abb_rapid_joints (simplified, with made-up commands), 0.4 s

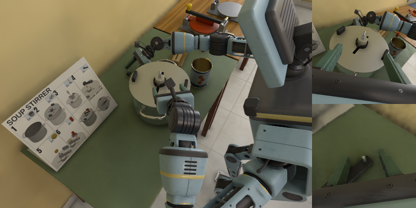R joints 97 14 -71 36 -71 42 -54, 771 -83 29, 48 66 -57, 81 -59 0, 60. L joints 92 68 -40 136 -93 52 17, 444 158 303, 54 -73 -42, -80 -60 0, 86. Torso joints 417. Base. Camera 254 633 906, 27 -53 -80, -89 -45 0
T_ROB_R: MoveAbsJ [96.9,13.7,-70.9,36.4,-70.5,41.7,-54.2], v10, fine, tool0;
T_ROB_R: g_MoveTo 59.6;
T_ROB_L: MoveAbsJ [91.5,67.6,-39.7,136.4,-92.7,52.4,17.0], v10, fine, tool0;
T_ROB_L: g_MoveTo 85.5;
Set_torso [416.8];
Set_base [0.0,0.0,0.0];

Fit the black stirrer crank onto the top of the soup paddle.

T_ROB_R: MoveAbsJ [96.9,13.6,-70.9,36.3,-70.5,41.7,-54.3], v10, fine, tool0;
T_ROB_R: g_MoveTo 19.6;
